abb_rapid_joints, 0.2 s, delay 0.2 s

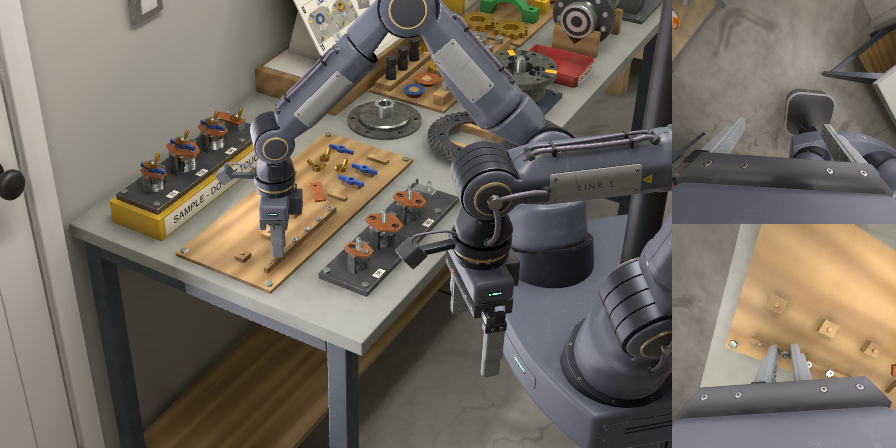R joints 5 38 -12 93 -17 46 13, 491 -319 35, 0 0 -100, -26 -96 0, 19. L joints 1 -5 5 99 -20 87 6, 342 285 309, 0 0 -100, 0 -100 0, 110. Torso joints 520. Base. Camera 718 1267 1210, -17 -80 -58, -98 21 -1
T_ROB_R: MoveAbsJ [4.5,37.6,-12.2,93.4,-17.1,46.0,12.9], vmax, fine, tool0;
T_ROB_R: g_MoveTo 19.0;
T_ROB_L: MoveAbsJ [1.0,-5.0,5.5,99.4,-19.5,87.4,5.7], vmax, fine, tool0;
T_ROB_L: g_MoveTo 110.0;
Set_torso [519.6];
Set_base [0.0,0.0,0.0];

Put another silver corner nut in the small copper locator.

T_ROB_R: g_MoveTo 0.0;
Set_base [-0.2,-0.1,0.0];
